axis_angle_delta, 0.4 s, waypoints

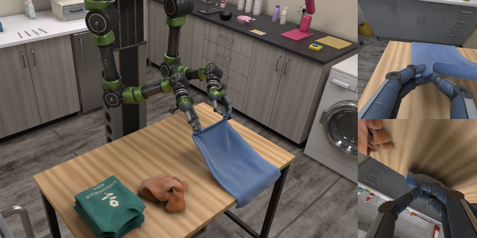R 553 -65 993, 67 0 -74, -46 79 -41, 0, tips 0 -2 144, 12 14 145, -12 10 148. L 555 151 987, 83 0 -56, 1 -100 0, 0, tips 0 23 143, 12 8 143, -12 10 141. Base. Camera 1392 -951 1851, -61 57 -56, 66 75 5

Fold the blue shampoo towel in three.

right position: -7.8 0.0 -4.8; rotation: 0.35 -0.92 0.14 0.8; thumb: 0.0 1.4 -0.7; index: 0.0 -0.7 -0.3; middle: 0.0 -1.6 -0.7
left position: -7.8 0.0 -4.7; rotation: -0.01 1.00 0.00 3.2; thumb: 0.0 -2.6 -1.1; index: 0.0 1.5 -1.0; middle: 0.0 1.2 -0.8
base: 0.0 -0.1 0.0
